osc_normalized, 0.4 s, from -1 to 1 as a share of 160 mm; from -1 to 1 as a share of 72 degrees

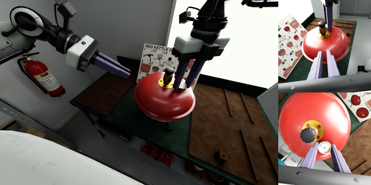R 453 -39 266, 2 0 -100, 54 -84 1, 39. L 406 171 303, 31 -76 -57, -93 -37 0, 13. Base. Camera 145 27 501, 66 23 -72, 33 -94 0

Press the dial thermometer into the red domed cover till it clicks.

[0.001, 0.003, -0.008, 0.000, 0.000, 0.000, 0.58, 0.000, 0.000, 0.000, 0.000, 0.000, 0.000, 0.79, 0.000, 0.000, 0.000]
